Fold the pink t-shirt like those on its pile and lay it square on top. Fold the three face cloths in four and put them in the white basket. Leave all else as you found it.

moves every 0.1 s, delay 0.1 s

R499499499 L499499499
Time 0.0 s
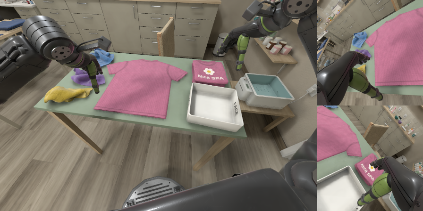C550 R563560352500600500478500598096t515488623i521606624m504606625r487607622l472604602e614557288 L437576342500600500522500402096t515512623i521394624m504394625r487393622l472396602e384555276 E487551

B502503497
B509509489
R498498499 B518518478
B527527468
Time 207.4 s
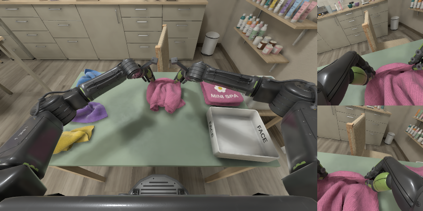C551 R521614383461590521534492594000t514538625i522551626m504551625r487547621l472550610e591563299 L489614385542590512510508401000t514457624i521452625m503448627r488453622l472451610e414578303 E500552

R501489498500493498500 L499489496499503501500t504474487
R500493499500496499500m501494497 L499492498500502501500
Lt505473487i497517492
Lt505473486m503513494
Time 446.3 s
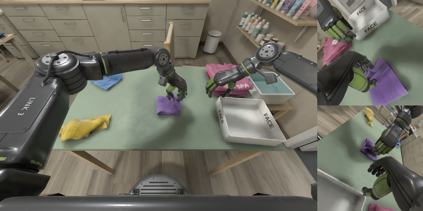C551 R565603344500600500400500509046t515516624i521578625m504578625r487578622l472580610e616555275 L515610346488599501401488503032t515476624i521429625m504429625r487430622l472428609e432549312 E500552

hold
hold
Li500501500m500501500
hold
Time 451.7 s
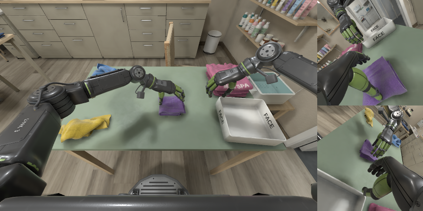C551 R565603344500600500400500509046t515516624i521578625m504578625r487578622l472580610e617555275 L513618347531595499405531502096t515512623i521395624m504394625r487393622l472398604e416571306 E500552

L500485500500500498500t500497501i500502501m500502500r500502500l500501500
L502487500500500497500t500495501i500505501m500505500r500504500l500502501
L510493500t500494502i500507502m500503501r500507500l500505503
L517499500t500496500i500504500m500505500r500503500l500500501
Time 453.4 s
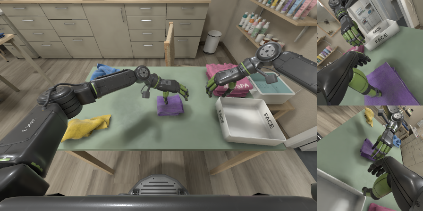C551 R565603344500600500400500509046t515516624i521578625m504578625r487578622l472580610e617555275 L519618348534594499406534502089t515505624i521402625m504402625r488401622l473404607e420573307 E500552

L489499500
L490500499
L494499499
L497499499
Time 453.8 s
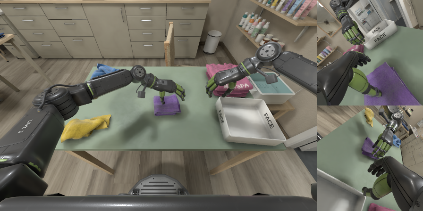C551 R565603344500600500400500509046t515516624i521578625m504578625r487578622l472580610e617555275 L515618348534594499406534503089t515505625i521402625m504402625r488401622l473404606e418573306 E500552

hold
hold
L498490499
L497482499
L497478499501499500500e495483503
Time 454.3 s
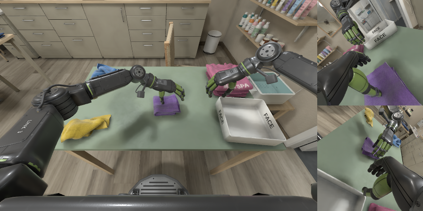C551 R565603344500600500400500509046t515516624i521578625m504578625r487578622l472580610e617555275 L514616348534594499406534503089t515505625i521402625m504402625r488401622l473404606e417573306 E500552

L498479499t500499500e496483503
L498487499e500494502
hold
L499499499
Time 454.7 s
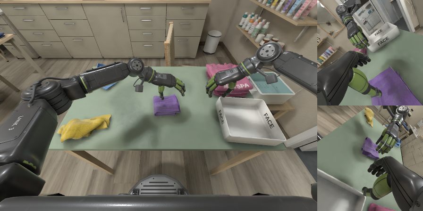C551 R565603344500600500400500509046t515516624i521578625m504578625r487578622l472580610e617555275 L514609348534594500406534503089t515505625i521402625m504402625r488401622l473404606e415567307 E500552

L499499499500500500500
R498499498 L498498499i500502500r500502500l500498499
R491499498500500499500 L492497499500499501500t500495501i500504501m500501500
R482498499500500498500t501501500i500499500r500499500l500499500 L483495499500499502500t500496500i500505500m500505500r500503500l500501501
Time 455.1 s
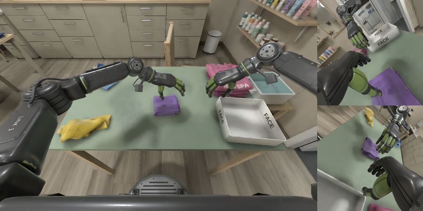C551 R564603343500600500400500510046t515516624i521578625m504578625r487578622l472580610e617555275 L513609348534594499406534502088t515505625i521403625m504402625r488402622l473404607e415567307 E500552

R470498499500499497500m500499500 L471493498500498504500t500496500r500504500
R460498499500499496500 L462490497499497505500t500498499i500504500m500505500l499504502
R456498498500499495500t500505500i500498500m500498500r500499500 L459490496499497505500t500497500i500504500m500505500r500504500l500502501e473487489
R455498498500499495500t500500501i499500500m501500500r500499500l500499500 L459491495500497505500t500496500i500505500m500505500r500504500l500503501e472484487
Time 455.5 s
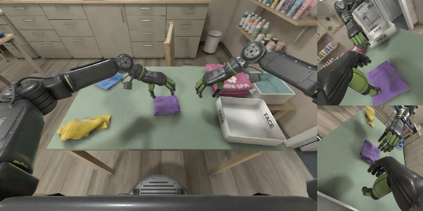C551 R553603343504600500400504509045t515517624i521577625m504577625r487577622l472579610e613555280 L502606348529596500404529499078t515500625i521407625m504406625r488406622l472406607e406564304 E500552

R456499499499499496500t500505500i500497500m500498500 L459492494500497505500t500495500i500505500m500505500r500504500l500503501
R457499499499499496500t500499500i500499500r500499500l500499500e475493525 L459493495499497505500i500505500m500505500r500504500l500504501
R457499499500499495500l500499500 L458494494499495504500t500496500i500505500m500505500r500504500l500505501
R457499500501498494500 L459495493500494503500t500496500i500505500m500505500r500504500l500506500
